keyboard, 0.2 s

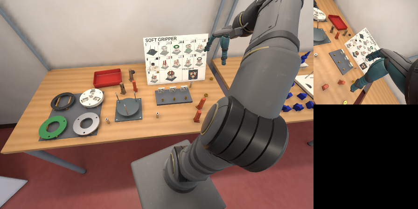R 213 277 431, 2 100 -4, -38 4 93, 81, tips 13 -10 103, 18 89 104, 3 90 105. Base. Camera 663, 0 80 59, 100 0 0

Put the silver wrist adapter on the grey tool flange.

> a38 f21 w20 k7 e1 l5
